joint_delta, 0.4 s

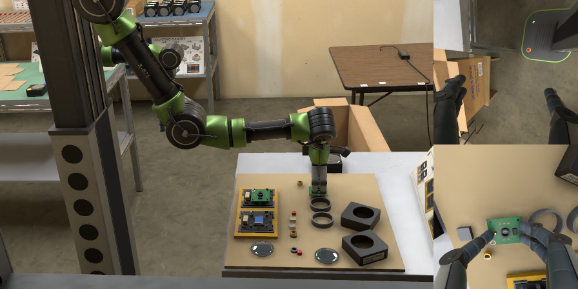R joints -6 20 73 40 -87 97, 587 -97 966, 1 0 -100, -3 -100 0, 41, tips 0 -29 145, 12 30 146, -12 29 146. L joints 0 -57 145 0 -108 0, 137 221 1031, 34 0 -94, -94 0 -34, 126, tips 0 75 145, 12 -74 147, -12 -74 147. Torso joints 811. Base. Camera 489 -1397 1762, -13 88 -45, 99 11 -6

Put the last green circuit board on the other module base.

R547431650503402513485t500504499i500496500m500496499 L498500500501500502500 B500500500
